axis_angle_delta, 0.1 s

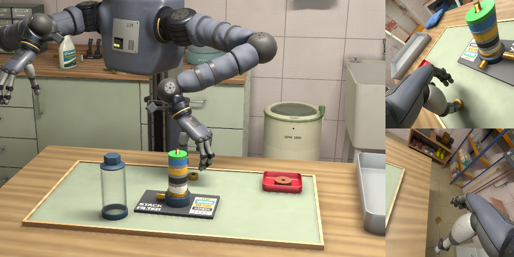R 593 7 241, 0 0 -100, 100 0 0, 96, tips 15 -12 123, 21 106 124, 4 106 125, -13 107 122, -28 104 102. L 382 489 72, 1 0 -100, -5 -100 0, 45, tips 15 -17 124, 24 -77 126, 6 -77 125, -10 -40 66, -21 -39 59. Base. Camera 1605 1353 693, -77 -55 -33, -58 81 0

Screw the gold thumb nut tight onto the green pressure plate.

right position: 0.0 0.0 0.0
left position: -1.5 -1.4 -1.3; rotation: -0.38 0.92 0.00 0.2; gripper: 4.5; thumb: 0.0 0.1 0.0; index: 0.0 0.0 0.0; middle: 0.0 0.1 0.0; ring: 0.0 -0.1 0.0; little: 0.0 0.0 0.0
base: 0.0 0.0 0.0
